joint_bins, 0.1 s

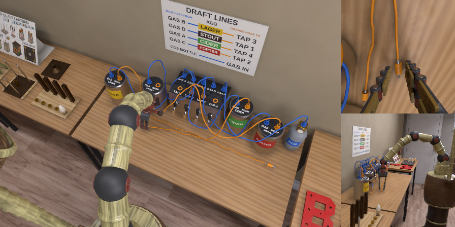R joints -18 34 40 66 16 40 -98, 647 247 821, -3 17 -99, -97 -23 -1, 32. Torso joints 249. Base. Camera -8 -294 2242, 46 26 -85, 41 -91 -6

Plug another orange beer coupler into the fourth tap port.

129 130 128 127 128 127 127 61 128 128 128 128
